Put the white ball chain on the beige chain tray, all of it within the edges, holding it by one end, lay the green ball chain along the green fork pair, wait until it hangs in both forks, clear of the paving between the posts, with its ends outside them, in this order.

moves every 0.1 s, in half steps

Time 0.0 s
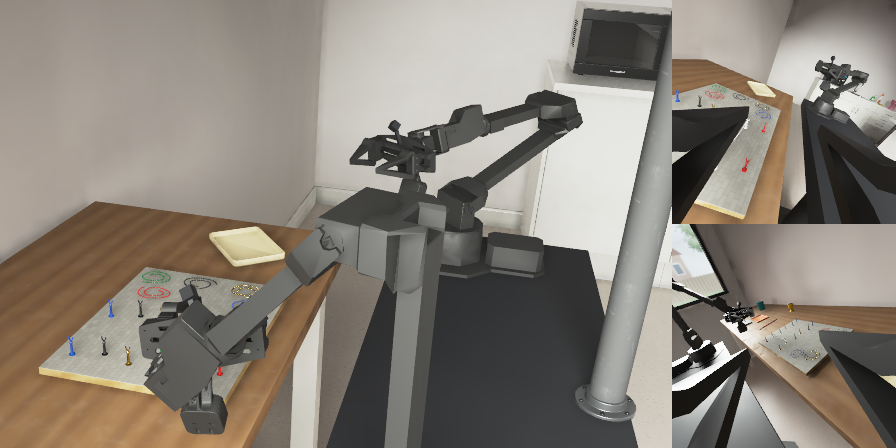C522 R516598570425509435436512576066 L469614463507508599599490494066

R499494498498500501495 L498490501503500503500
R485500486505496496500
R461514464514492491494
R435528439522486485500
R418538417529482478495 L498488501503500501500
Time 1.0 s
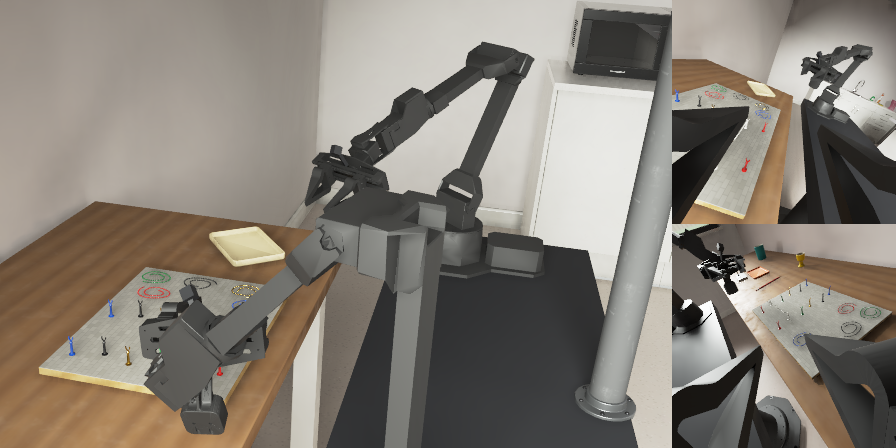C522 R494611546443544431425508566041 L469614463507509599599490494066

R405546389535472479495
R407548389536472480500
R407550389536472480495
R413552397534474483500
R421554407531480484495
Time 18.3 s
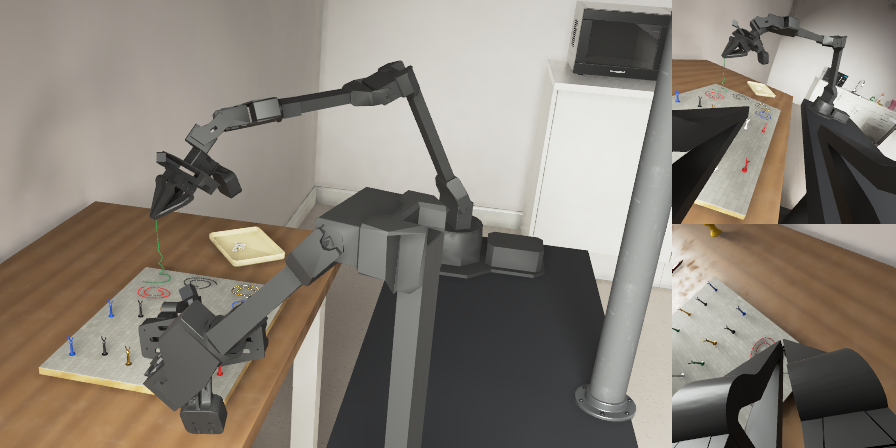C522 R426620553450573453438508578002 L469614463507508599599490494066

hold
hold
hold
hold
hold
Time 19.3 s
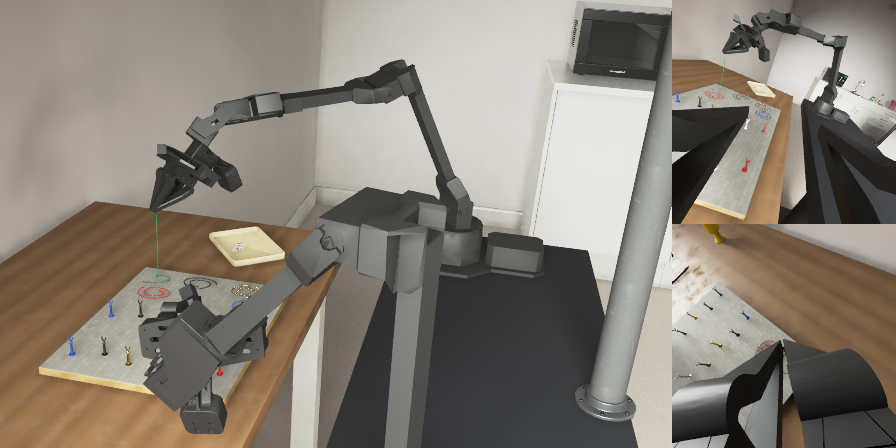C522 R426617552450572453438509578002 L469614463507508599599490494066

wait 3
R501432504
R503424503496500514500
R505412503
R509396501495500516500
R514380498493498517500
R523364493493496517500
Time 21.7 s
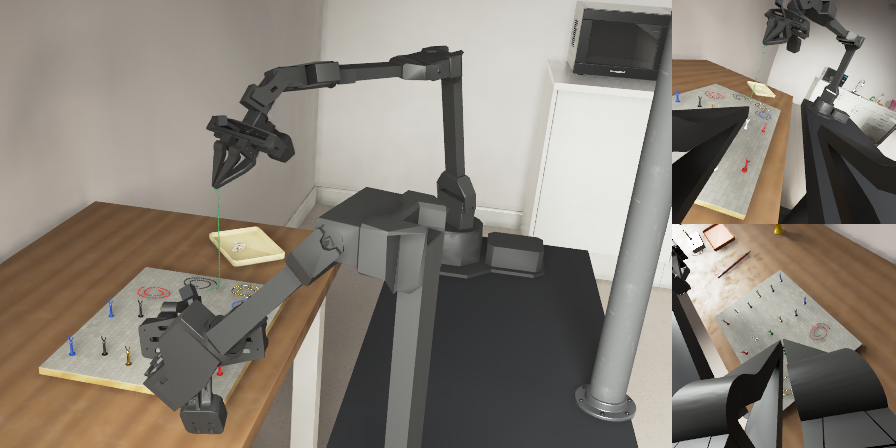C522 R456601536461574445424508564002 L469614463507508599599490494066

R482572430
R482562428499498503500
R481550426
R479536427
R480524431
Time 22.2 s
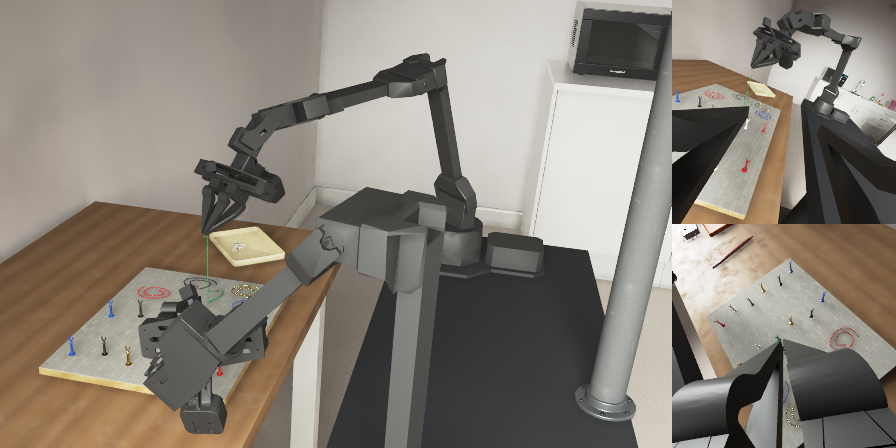C522 R453616523463575445423508563002 L469614463507508599599490494066

R482516436
R483506447
R486496454497498503500
R489488464
R491484471
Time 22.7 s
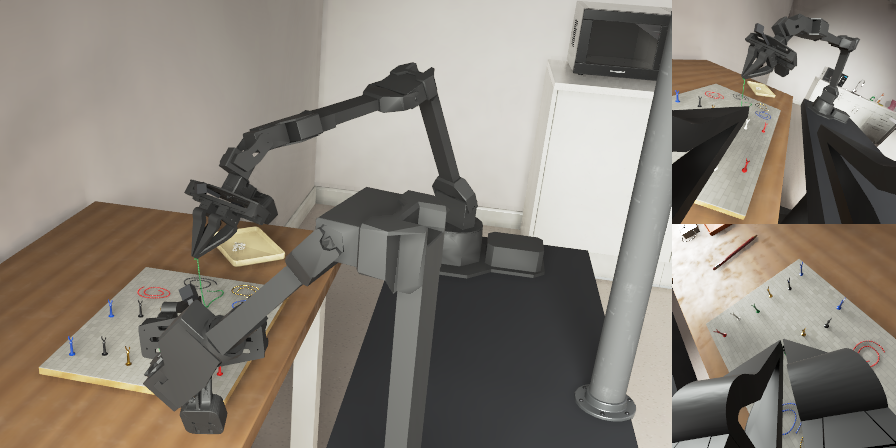C522 R451621514463575445423508563002 L469614463507508599599490494066

hold
hold
hold
R498480492
hold
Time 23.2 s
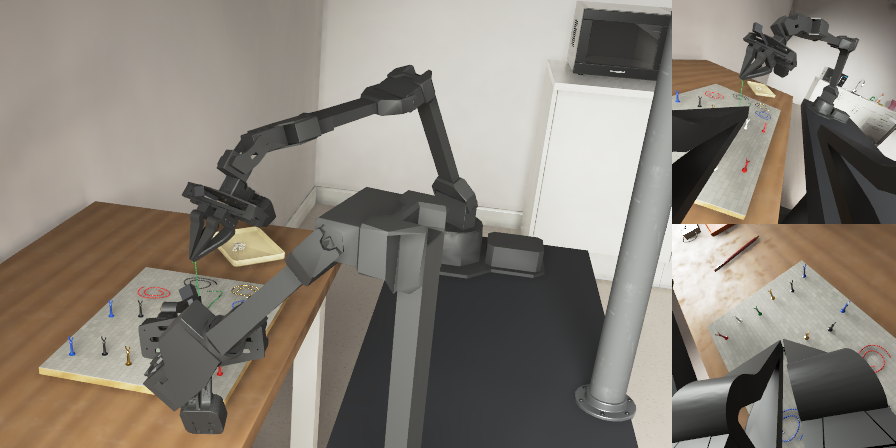C522 R450621512463575445423508563002 L469614463507508599599490494066

hold
R496482487
R492482480
R489482472499498503500
R490482468
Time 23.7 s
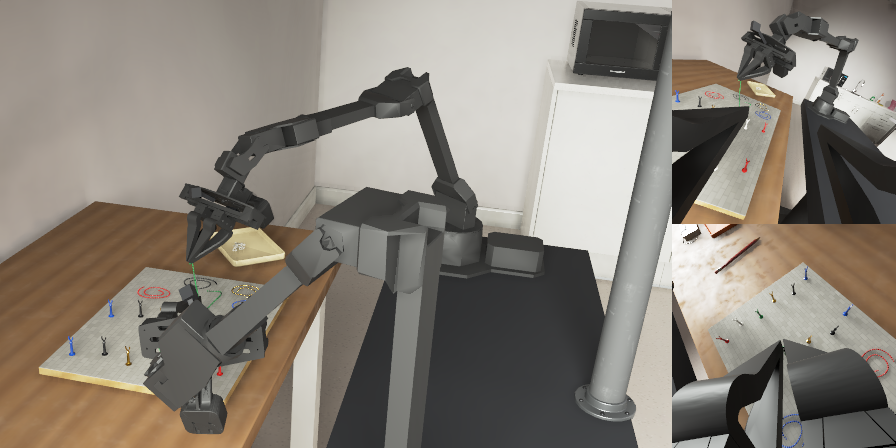C522 R449621510463575445423508563002 L469614463507508599599490494066

R491482465
R493482463
R492480461
R491480459
R489484457
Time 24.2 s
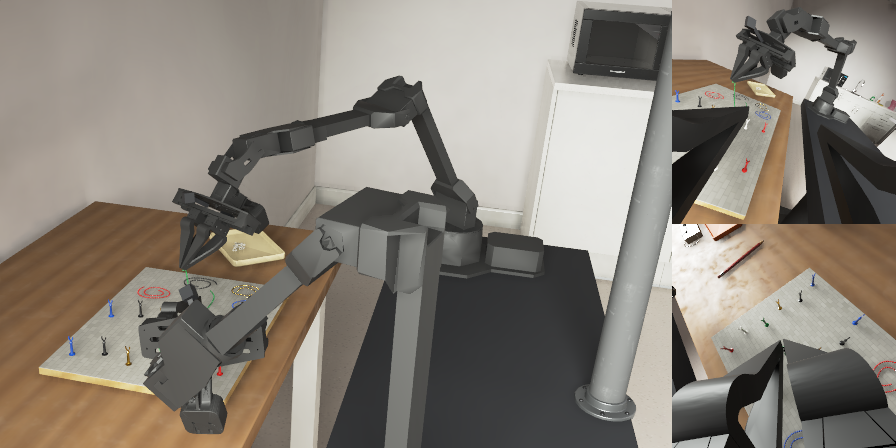C522 R448621504464575445422508562002 L469614463507508599599490494066

R488492454497496503500
R488504449499494503500
R489520445499492503500
R490538447499490503500
R490554453501488502500
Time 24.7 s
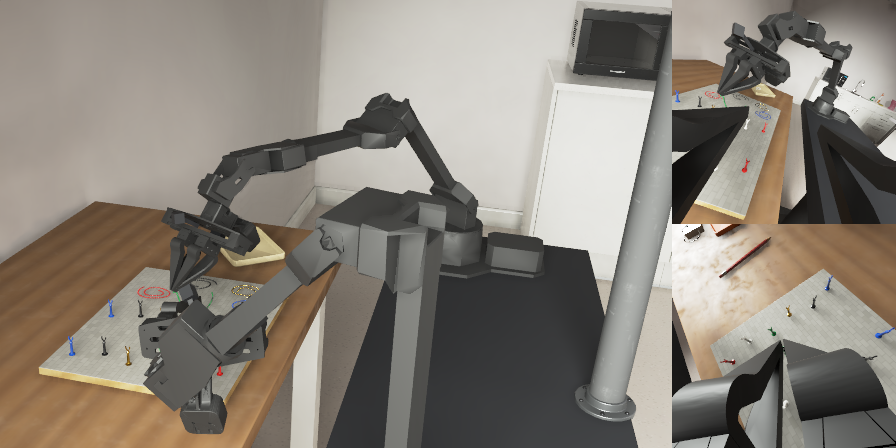C522 R446628495466576444420508559002 L469614463507508599599490494066

R489562466501486502500
R489564478503488501500
R491556486503490501500
R491542492501492502500
R490530495501494502500
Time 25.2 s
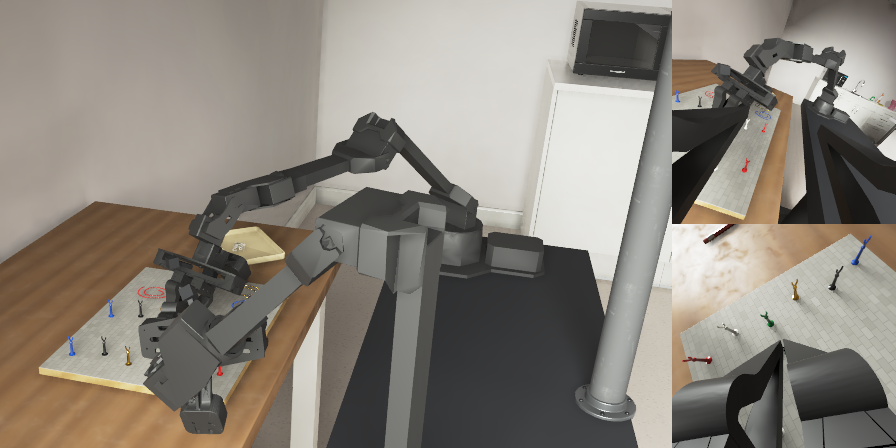C522 R445643492472579445416507553002 L469614463507508599599490494066

R491518499501494502500
R491504499
hold
hold
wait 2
R492468502495500506500
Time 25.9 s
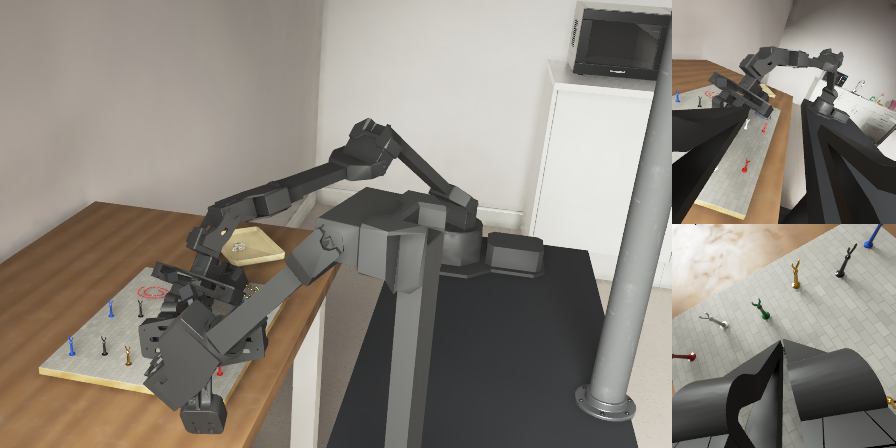C522 R445647492474580445415507552002 L469614463507508599599490494066

R494460506494500506518
R494458506
hold
hold
R495448504
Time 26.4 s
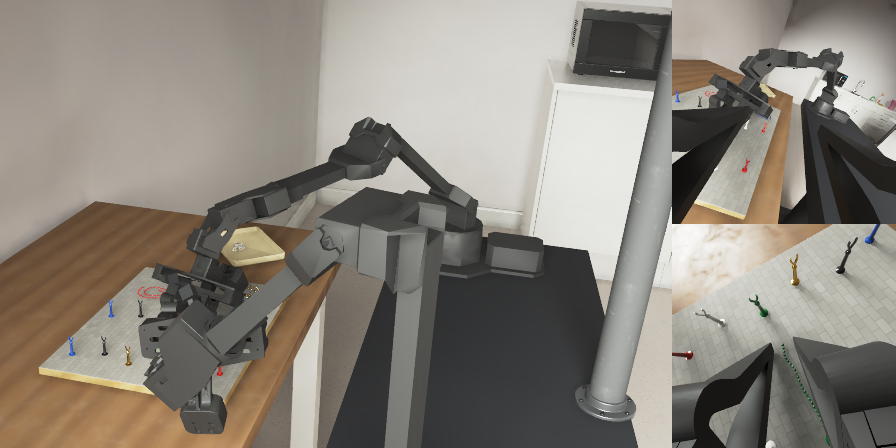C522 R445648492474579445415508551020 L469614463507508599599490494066

R497428505
R502404506496500508512
R504368507
R507338508493500511512
R517326522488500514500
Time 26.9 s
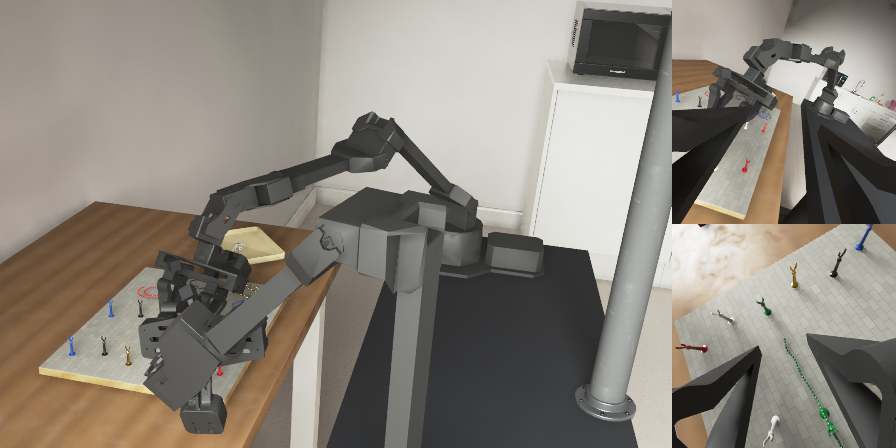C522 R447642494475581446415508552044 L469614463507508599599490494066

R533332540486502515512
R554352567482506516500
R572374589480508517510
R584384602479510519500
R590392608479510519500
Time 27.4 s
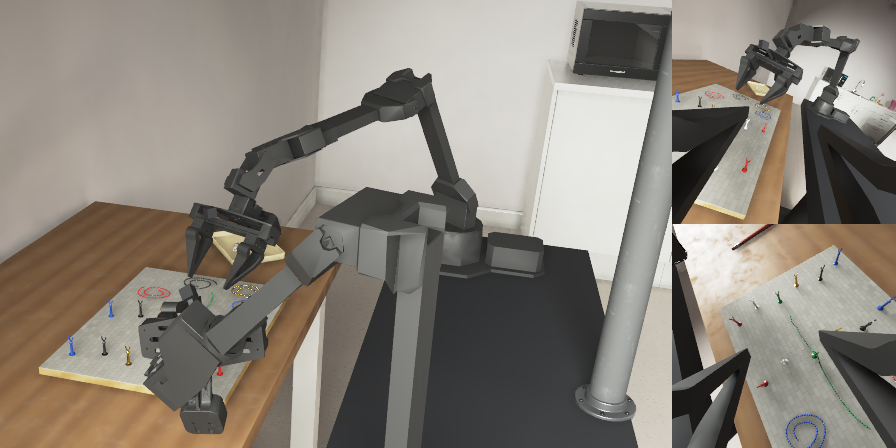C522 R459626508470575441416508553066 L469614463507508599599490494066

R595398609478512517500
R597404608478512517500
R594412607478512517500
R590418602480510517500
R577426587481508514500
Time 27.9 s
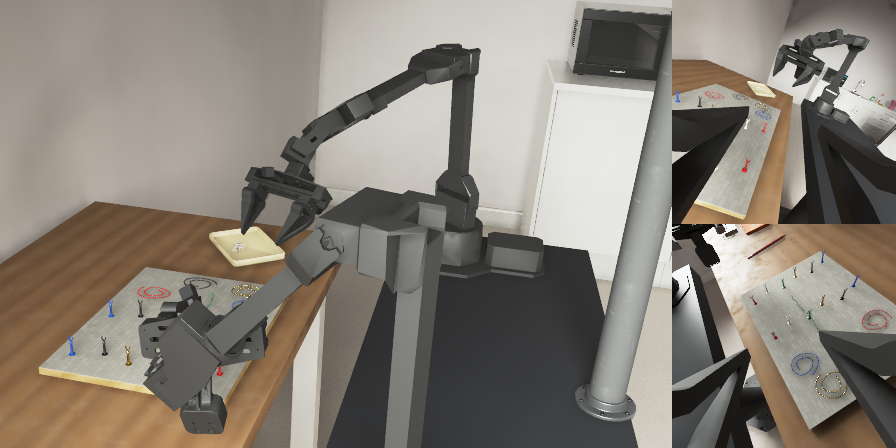C522 R476616528462567436418508557066 L469614463507508599599490494066

R561436569485508513500
R539450544488506510500
R521460527
hold
R502470508
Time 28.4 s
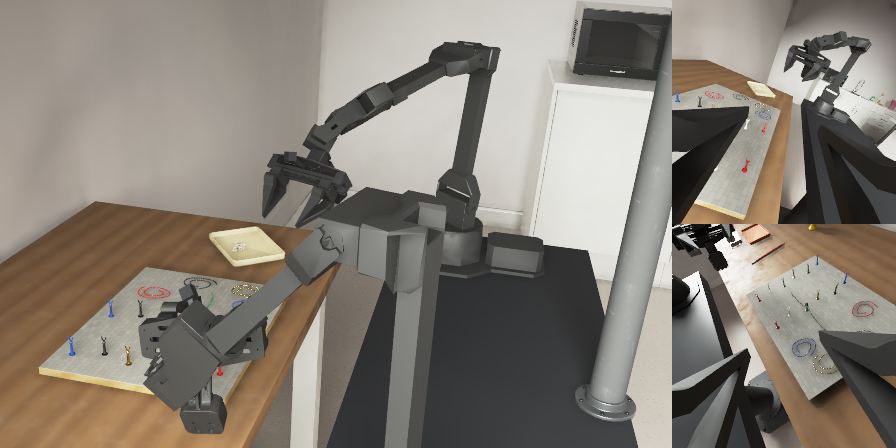C522 R482612534459563434419508558066 L469614463507508599599490494066

L499490503501500502495
L494486506494498506500
L488484514483498512493
L477482522474498517500
L473480527466498519495
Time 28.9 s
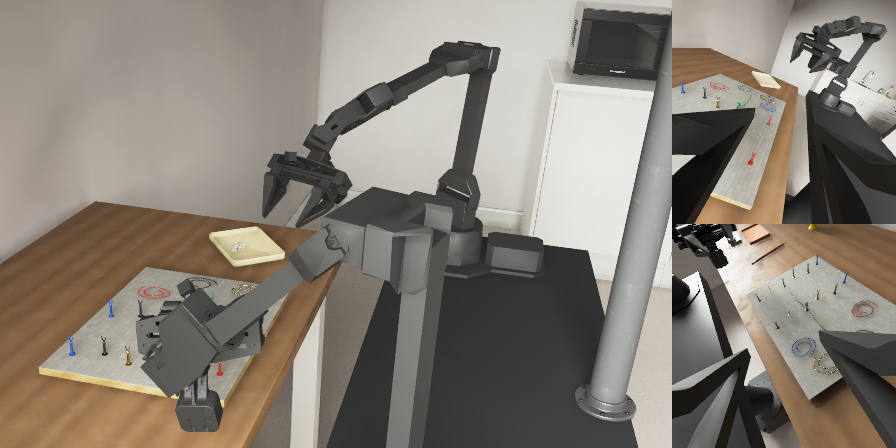C522 R482612535459563434419508559066 L467616465506520598599491495051

L470484530462498518500
L468488531460498519495
L468496533457498518500
L466504533457498516495
L467510535456498514500
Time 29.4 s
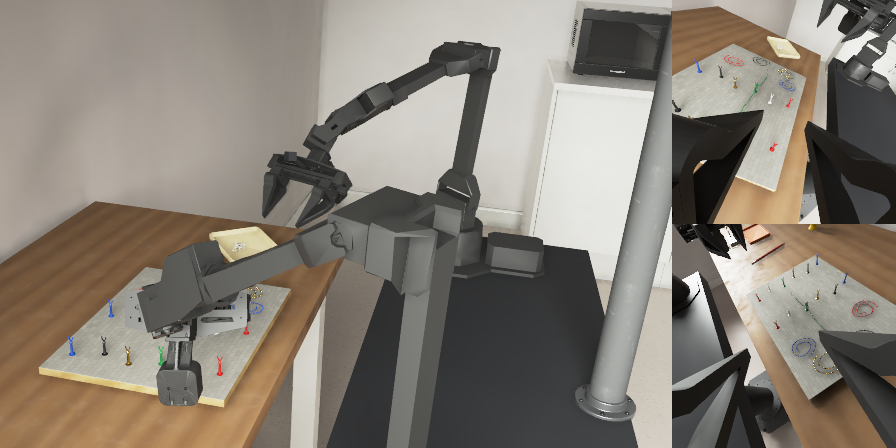C522 R482612535459563434419508559066 L461619470503549587600495499041

L466514538456500514495
L464520540455500512500
L463522541458502513495
L461524544462502512500
L460530546466502511495
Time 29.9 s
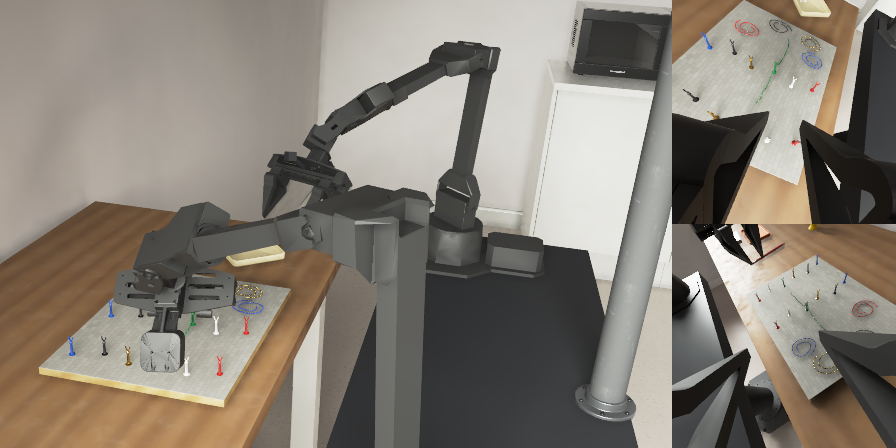C522 R482612535459563434419508559066 L455625476501572569600499501026

L455536550471502509500
L453542550477502507495
L454542548483504505500
L459538542487502504500
L470524532
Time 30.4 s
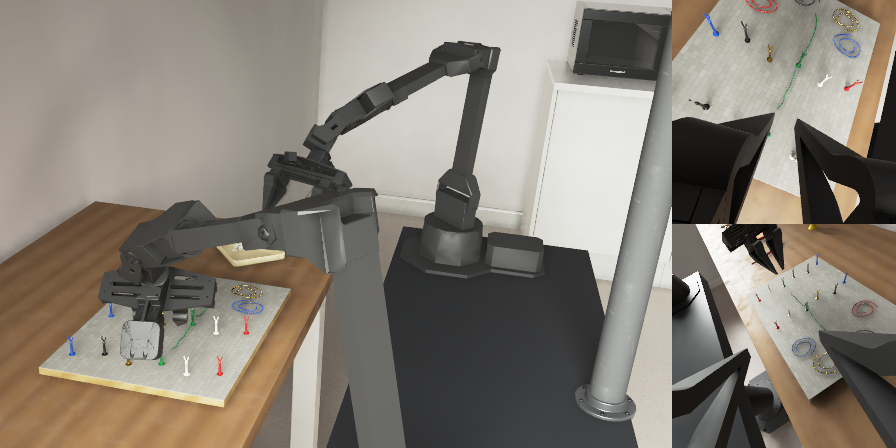C522 R482612535459563434419508559066 L447635484499582558600501500021

hold
hold
L497490509503502501495
hold
hold
L496486508
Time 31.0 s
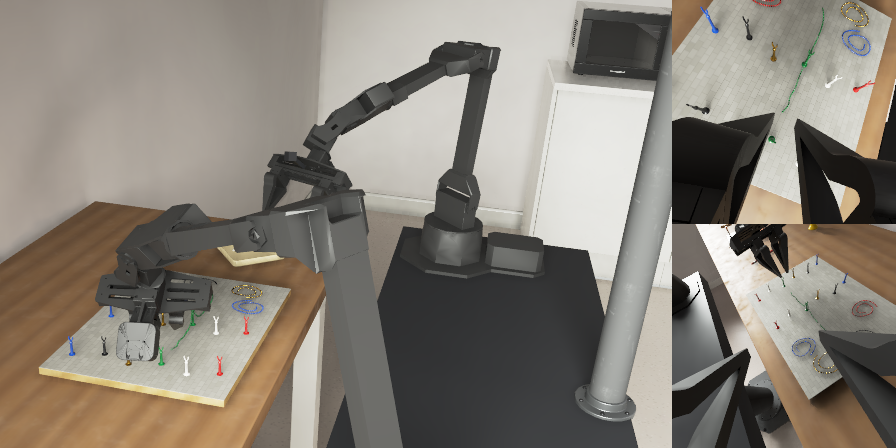C522 R482612535459563434419508559066 L446637485499583556600501499021

hold
hold
hold
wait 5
L497504518
L498518528501502504500
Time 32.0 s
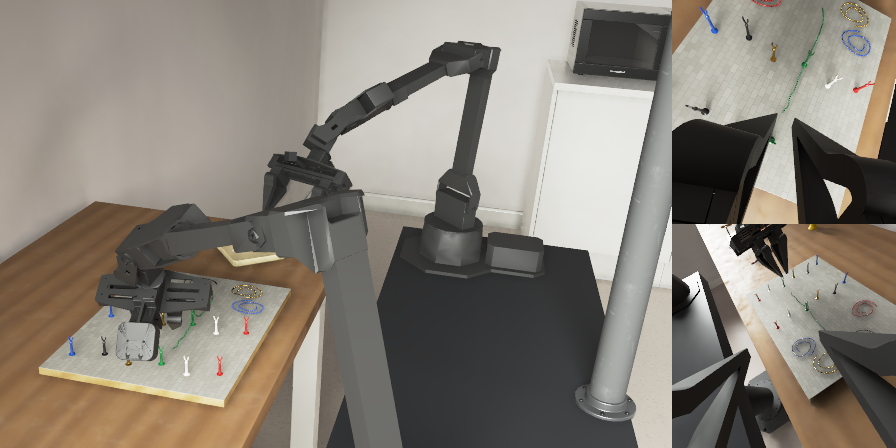C522 R482612535459563434419508559066 L446637486500583556600501499016

L499532536499502504500
L499536538499504504500
L499534532
L499528523
L497522518
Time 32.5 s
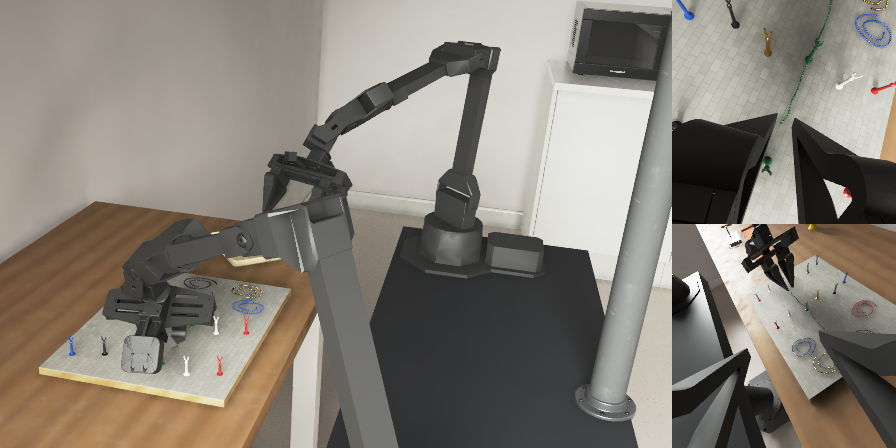C522 R482612535459563434419508559066 L446646490500584555600502497016

L495518512
L497512509
L498506507
hold
L501498504500500500500
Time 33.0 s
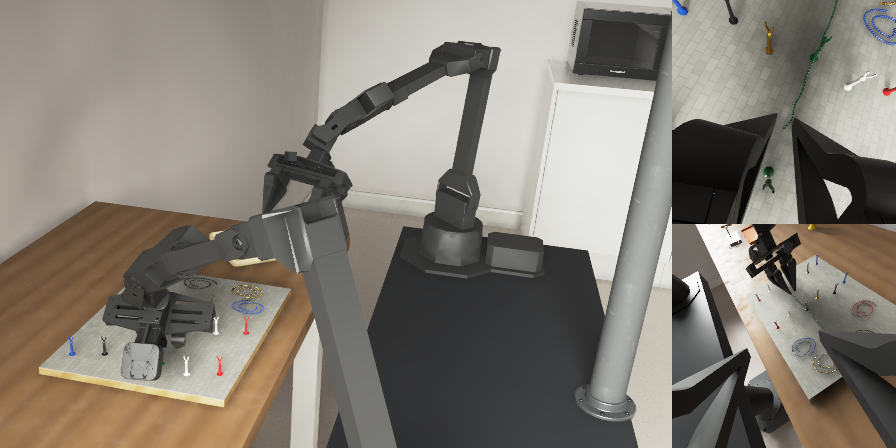C522 R482612535459563434419508559066 L446648491499583555600502497016

hold
hold
L501496504501500502490
hold
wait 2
L501488504
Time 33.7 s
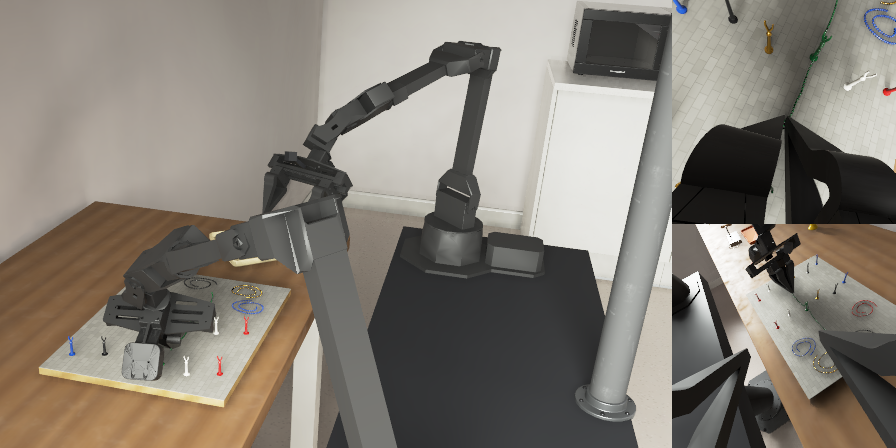C522 R482612535459563434419508559066 L446648491499584555600502498002

L503454503505498503500
L505414503510496505500
L504384499514494504500
L501358497516492505500
L498358486516488505500
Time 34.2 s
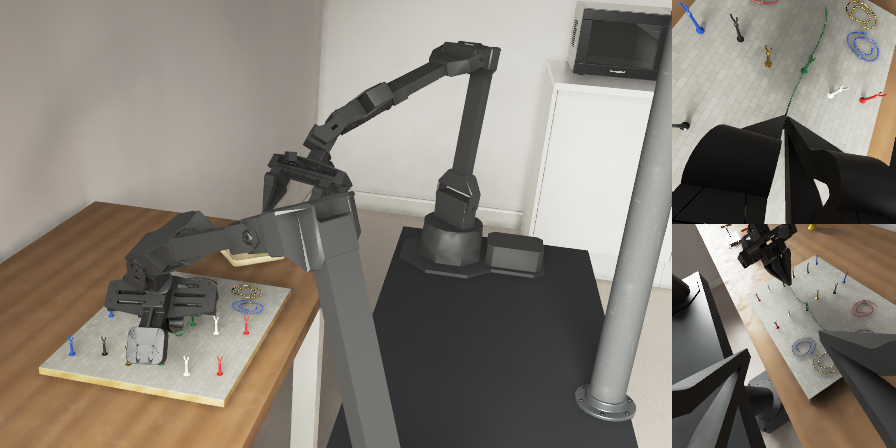C522 R482612535459563434419508559066 L447639490499582557600501502002

L493364477519484507500
L491366471519480507500
L494372466519480507500
L493392458517482507500
L490418449514486506500
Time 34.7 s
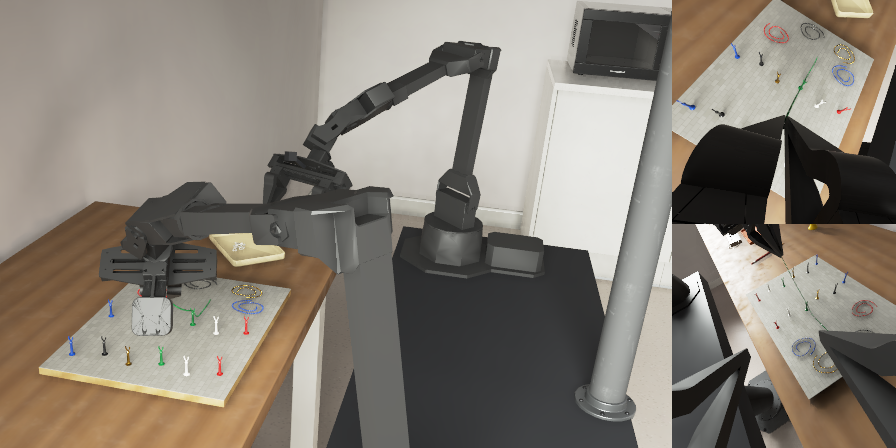C522 R482612535459563434419508559066 L446623485491578562599501513002

L485450438508490506500
L480476431
L480488431502496508500
L483492438
L488484455
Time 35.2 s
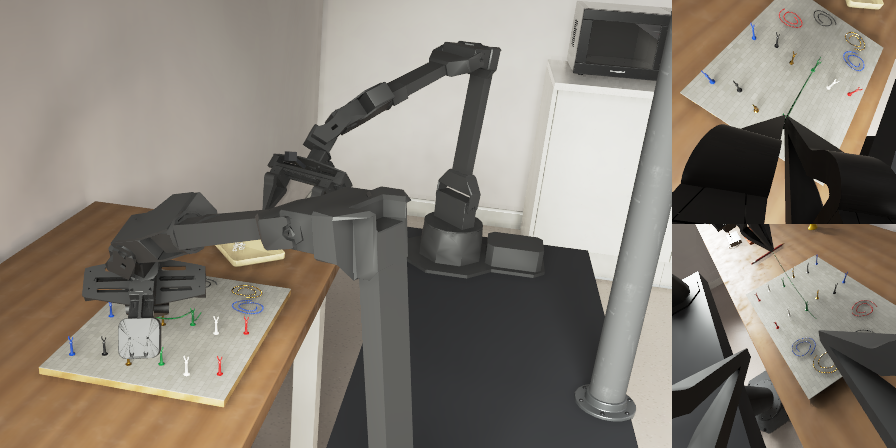C522 R482612535459563434419508559066 L443626473490579561599501516002

hold
hold
L497464497506498506500
hold
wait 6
L494484495504498505500
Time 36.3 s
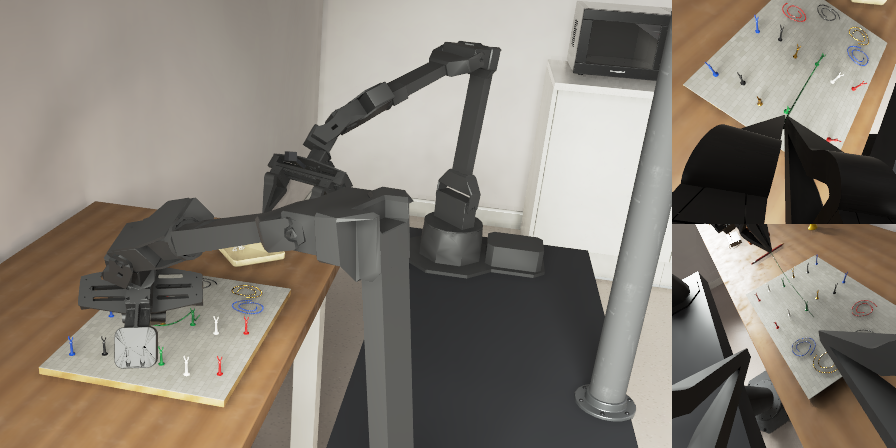C522 R482612535459563434419508559066 L443627471489579561599501516002

L493506492
L492526488501498504500
L492540488498498501500
L493548490
L493550490497498499500
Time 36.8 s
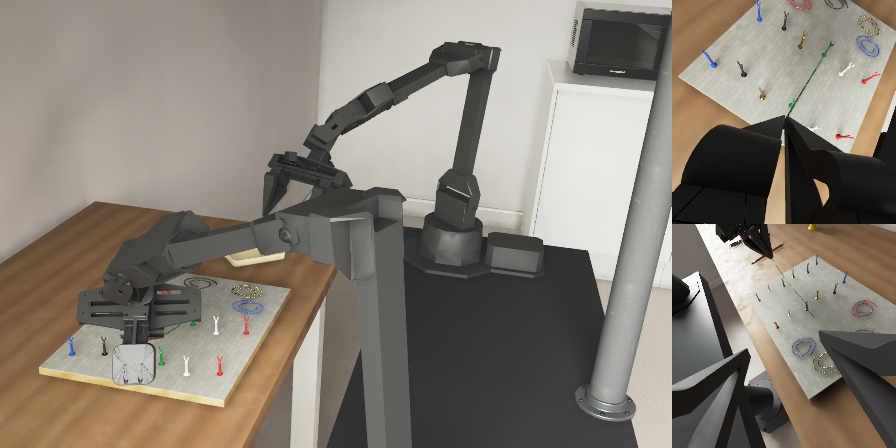C522 R482612535459563434419508559066 L442633469489579560599502516002

L493548492
L493546492498496501500
L496544495
L497544499
L500542506
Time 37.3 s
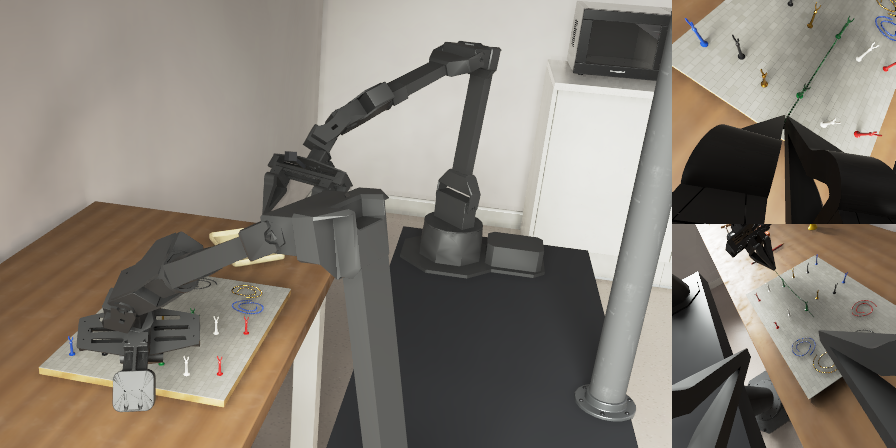C522 R482612535459563434419508559066 L442642468488580559598502517002

L501538510
L502528512500500500500
hold
hold
hold
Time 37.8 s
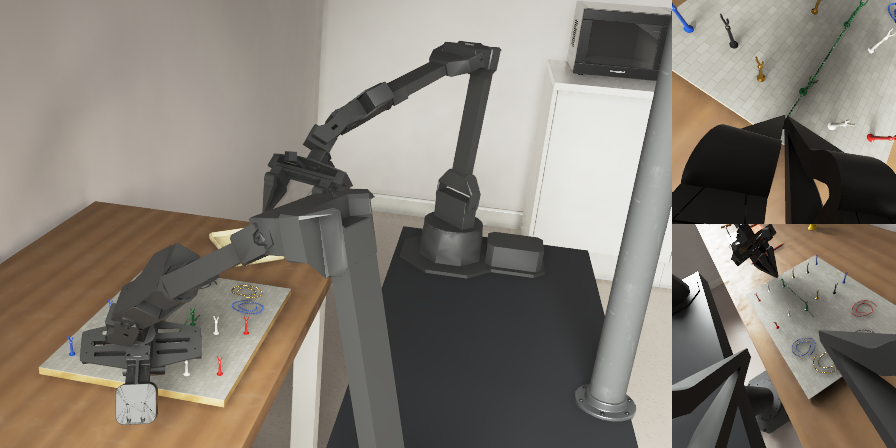C522 R482612535459563434419508559066 L442647469489580558598501518002

hold
L500502506
L500506508503500501518
L500506508
hold
hold
